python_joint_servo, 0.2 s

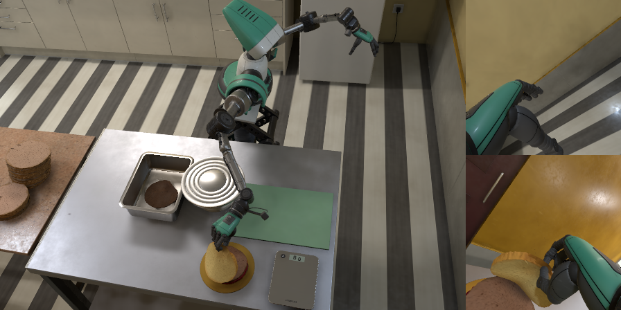R joints 42 114 -71 61 -135 56 -80, 98 -962 154, -25 -53 -81, -34 -74 59, 0, tips 18 42 105, 18 57 108, 6 45 63, -10 43 56, -22 42 51. L joints 100 42 -60 96 65 -97 46, 572 167 248, 0 0 -100, -100 0 0, 96, tips 15 12 123, 21 -106 124, 4 -106 125, -13 -107 122, -28 -104 102. Torso joints 223. Base. Camera 437 -1683 1566, -21 63 -75, 97 21 -9
right.servo_j([0.739, 1.995, -1.244, 1.056, -2.348, 0.980, -1.402])
right.gripper.move(0.000)
right.move_thumb(0.018, 0.042, 0.105)
right.move_index(0.018, 0.057, 0.108)
right.move_middle(0.006, 0.045, 0.063)
right.move_ring(-0.010, 0.043, 0.056)
right.move_little(-0.022, 0.042, 0.051)
left.servo_j([1.751, 0.733, -1.044, 1.676, 1.136, -1.694, 0.797])
left.gripper.move(0.096)
left.move_thumb(0.015, 0.012, 0.123)
left.move_index(0.021, -0.106, 0.124)
left.move_middle(0.004, -0.106, 0.125)
left.move_ring(-0.013, -0.107, 0.122)
left.move_little(-0.028, -0.104, 0.102)
torso.move(0.223)
base.move(0.000, 0.000, 0.000)

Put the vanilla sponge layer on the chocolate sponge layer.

right.servo_j([0.765, 2.025, -1.246, 1.158, -2.234, 1.030, -1.437])
right.move_thumb(0.018, 0.045, 0.103)
right.move_index(0.019, 0.052, 0.105)
right.move_middle(0.006, 0.044, 0.063)
right.move_ring(-0.011, 0.042, 0.056)
